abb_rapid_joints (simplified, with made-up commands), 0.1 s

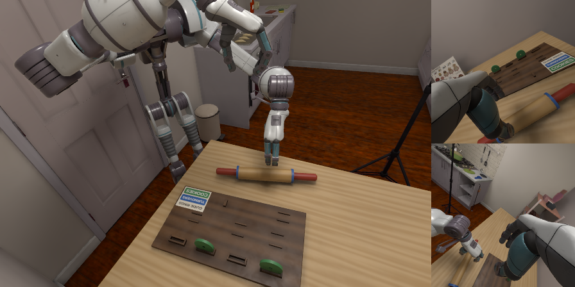R joints 107 33 -70 94 83 -79 24, 716 -2 530, -1 1 -100, 78 62 -1, 48, tips 21 24 153, 34 93 155, 9 92 155. L joints 53 31 -38 97 54 -76 -6, 730 103 154, 0 1 -100, -70 71 0, 73, tips 21 -12 153, 30 -105 155, 6 -105 154. Torso joints 554. Base. Camera 1195 -381 773, -68 36 -64, 55 83 -11
T_ROB_R: MoveAbsJ [107.0,32.7,-70.3,94.3,83.3,-78.9,24.2], v10, fine, tool0;
T_ROB_R: g_MoveTo 48.2;
T_ROB_R: Set_thumb [21.1,23.7,152.7];
T_ROB_R: Set_index [33.6,92.6,154.6];
T_ROB_R: Set_middle [9.0,92.1,154.6];
T_ROB_L: MoveAbsJ [53.3,31.3,-37.7,97.4,54.4,-76.0,-5.7], v10, fine, tool0;
T_ROB_L: g_MoveTo 72.9;
T_ROB_L: Set_thumb [21.2,-11.7,153.3];
T_ROB_L: Set_index [29.6,-104.7,154.6];
T_ROB_L: Set_middle [6.2,-105.2,154.4];
Set_torso [553.6];
Set_base [0.0,0.0,0.0];

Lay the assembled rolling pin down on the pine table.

Stop;
